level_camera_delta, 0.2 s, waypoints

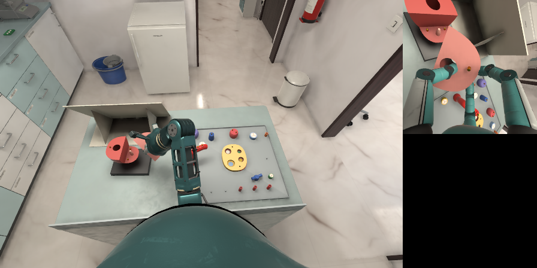R -178 641 432, -30 74 60, 71 -25 66, 36, tips 0 -33 153, 20 11 150, -20 12 150. Base. Head -5 54. Camera 1722, 0 81 58, 100 0 0

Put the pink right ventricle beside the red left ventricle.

R452507506449538513486t500533484i491480492m512479490 B500500499 E501500
